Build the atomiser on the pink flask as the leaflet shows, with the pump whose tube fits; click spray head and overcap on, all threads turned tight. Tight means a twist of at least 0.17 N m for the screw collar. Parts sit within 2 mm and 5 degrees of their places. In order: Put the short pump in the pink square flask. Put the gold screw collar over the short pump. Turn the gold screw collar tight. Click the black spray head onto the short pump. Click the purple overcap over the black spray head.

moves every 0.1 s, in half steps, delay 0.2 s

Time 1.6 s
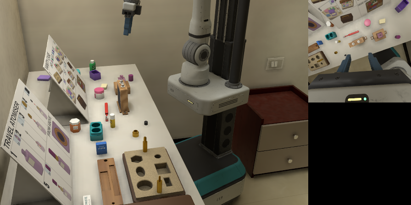C528 R472614610483598489504512599050e556553672

R506470460508470523500
R503484479502484513500
R502492492
hold
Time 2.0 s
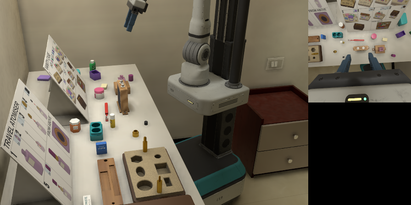C528 R473605599465593490474500596050e557553673

R500500500500500500500
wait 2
R500504500
R500512500e498512499
R500524500e498526499
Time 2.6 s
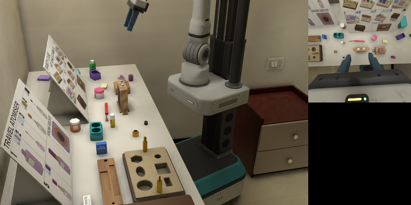C528 R473605599464593490473500596050e557553674

R500536500e498540499
R500546500e500544500
R500554500e500546500
R500554500e500544500
